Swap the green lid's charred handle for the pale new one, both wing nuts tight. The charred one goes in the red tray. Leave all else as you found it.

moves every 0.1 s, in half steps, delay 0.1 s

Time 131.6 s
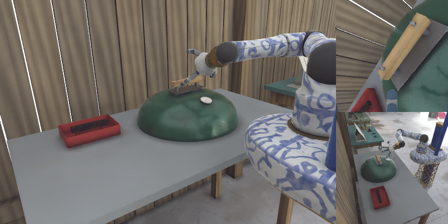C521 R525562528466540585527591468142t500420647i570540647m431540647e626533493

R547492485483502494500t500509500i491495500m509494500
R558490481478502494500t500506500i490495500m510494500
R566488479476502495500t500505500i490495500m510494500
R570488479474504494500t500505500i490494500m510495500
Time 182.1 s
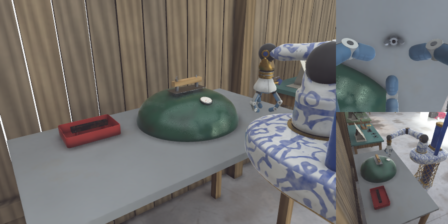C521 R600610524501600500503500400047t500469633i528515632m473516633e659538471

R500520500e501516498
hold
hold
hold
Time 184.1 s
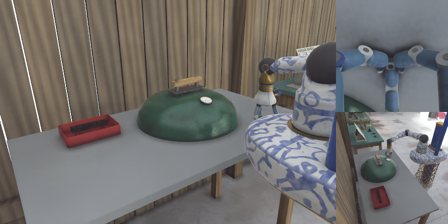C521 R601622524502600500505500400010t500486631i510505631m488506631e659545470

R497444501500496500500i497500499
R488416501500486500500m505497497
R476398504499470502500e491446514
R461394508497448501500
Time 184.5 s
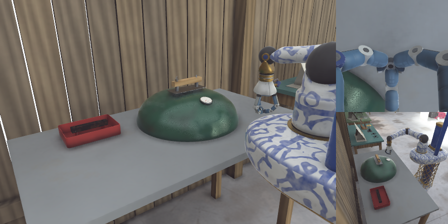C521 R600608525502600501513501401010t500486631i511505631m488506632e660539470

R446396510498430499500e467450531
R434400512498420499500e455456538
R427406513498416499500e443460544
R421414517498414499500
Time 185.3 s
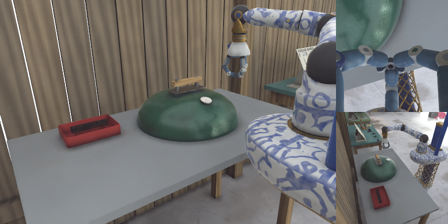C521 R569570532502600500597498475010t500486631i511505631m488506632e637520486

R397472539500414500500
R395486542500414500500
R395496542502416501500
R405500540502420501500
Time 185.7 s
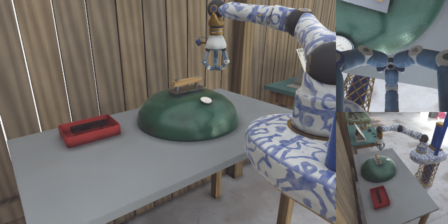C521 R549565539502600499595498532010t500486631i511505631m488506632e613516494

R421500535502426501500
R443502526502444501500
R463502516504464502500
R482502509504482502500
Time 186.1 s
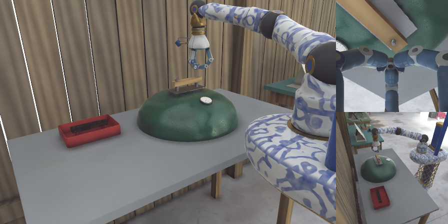C521 R531565547502600499563499578010t500486631i511505631m488506632e591517495

hold
hold
hold
R500500500500468500500
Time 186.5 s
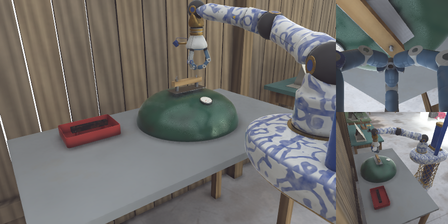C521 R529565548502600501559499581010t500486631i511505631m488506632e589517495

R500502500500434500500
R498504499500414500500
R498504499500404500500e498512504
R497504501498402499500
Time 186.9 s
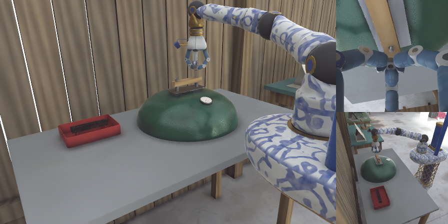C521 R529566547501600501521499598010t500486631i511505631m488506632e589517495

R498506499498404499500
R500504500500420500500
R500502500500444500500
R500500500501470498500
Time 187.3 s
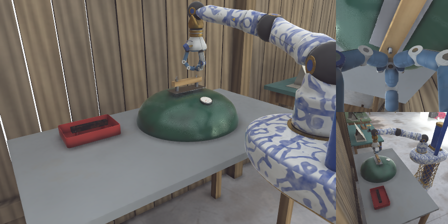C521 R529567547501600500454500589010t500486631i511505631m488506632e589519495

hold
R500498500500500500500
hold
R500502500500500500500
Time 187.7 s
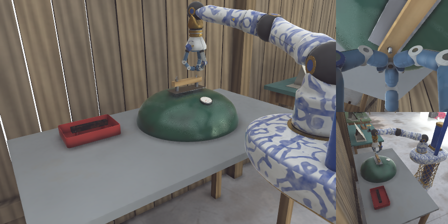C521 R529567548502600501443501582010t500486631i511505631m488506632e588519495

R503514499500492500500
R504524497500486500500
R503522499
R500516500
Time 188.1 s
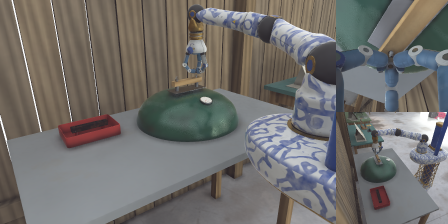C521 R529571547502600501438501578010t500486631i511505631m488506632e590520496

R500510500
R500508500
R500506500
R500506500
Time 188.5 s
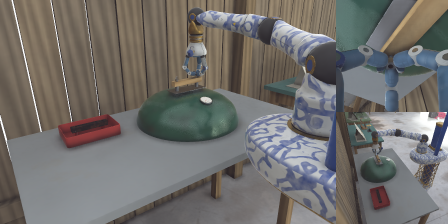C521 R529573547502600501438501578010t500486631i511505631m488506632e590522496

hold
hold
Ri498500499
Rt500501500i498501500m504498498
hold
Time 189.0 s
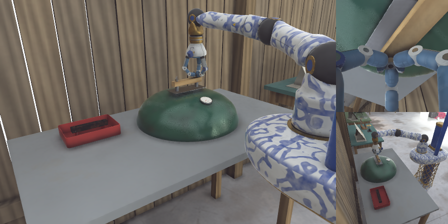C521 R529574547502600501438501578010t500486631i511505631m488506632e590522496

R500504500
R500506500500502500500i498501499
R502506501500522500500
R502506501500546500500t500501499i497500499m505497497
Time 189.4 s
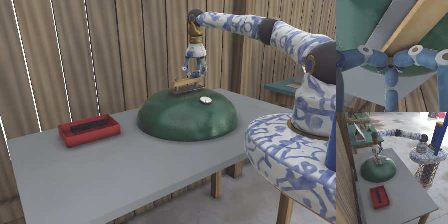C521 R529574547502600501438501579010t500486632i511505632m488507632e590522496

R502504501500576500500t500501499i496500498e499506502
R501504503500602500500m505496496
R499504502500612500500
R500504500502614501500
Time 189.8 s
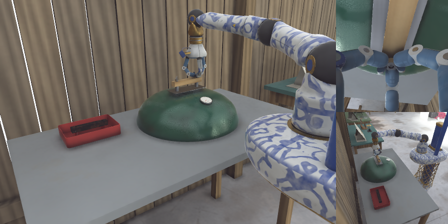C521 R529574547502600500487500599010t500486631i512504631m489507631e590523496

R502502501502616501500i496501499m505497497
R502502501500614500500e500506500
R500502500500614500500
R500502500502614501500i495502499
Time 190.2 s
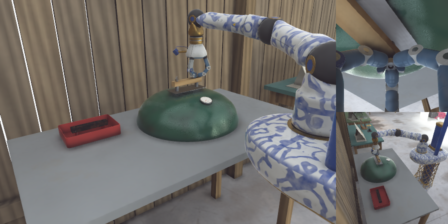C521 R529575548502600500566498575010t500486631i511504631m489506631e590522496

R500502500502614501500m504496497
R502502501500614500500
R502502501500614500500
R500502500502614501500t500502499i496501499e504500500
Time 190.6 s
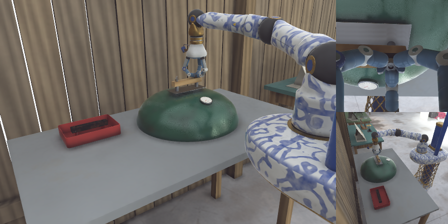C521 R529575548502600500600498499010t500486631i511505631m488506631e590521496

R500502500502614501500
R500502500500614500500
R500502500500614500500e500502500
R500502500500612500500t500501500
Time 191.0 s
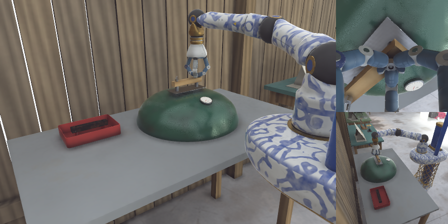C521 R530575547502600500564499423010t500486631i511505631m488506631e591520496

R500502500500612500500
R500502500500614500500m506497497
R500502500502614501500
R500502500500612500500e499502502
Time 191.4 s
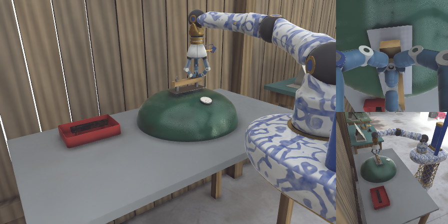C521 R530575547501600500484500401010t500486631i511505631m488506631e591520496

R500502500500612500500m505496497
R499502502500614500500
R500502500500614500500
R500502500500604500500
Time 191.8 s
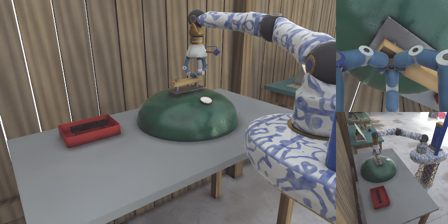C521 R529575547501600501421502438010t500486631i511505631m488507631e591519495

R499502502500564500500
R500502500500524500500
hold
Ri496501499
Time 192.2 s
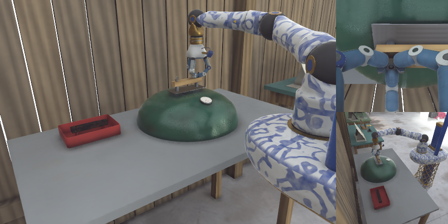C521 R529575547502600500400502495010t500486631i511505631m488507631e591517495

Ri497501499m504497498
R501500503500496500500i499500500m501499500
R501500503500494500500t500499500i501500500m499500500
R501500503500492500500t500498500i501501500m499501500
R501500503500492500500t500498500i501501500m498501500
